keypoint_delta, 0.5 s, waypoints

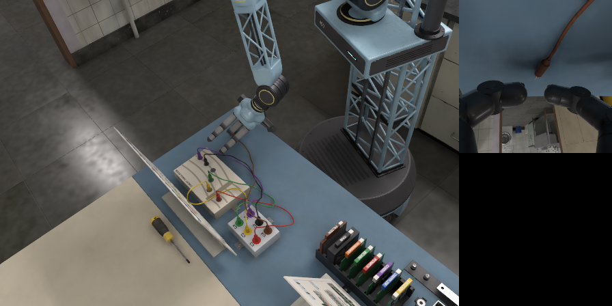R -124 1118 1046, -52 82 24, -60 -14 -79, 18, tips 0 -21 158, 30 122 159, 0 20 160, -30 125 157. Base. Camera 1157, -10 77 63, 99 13 0

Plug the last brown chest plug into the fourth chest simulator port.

R500500500516504520485497480t500487501i500503497m500513500r500499500 B500500500
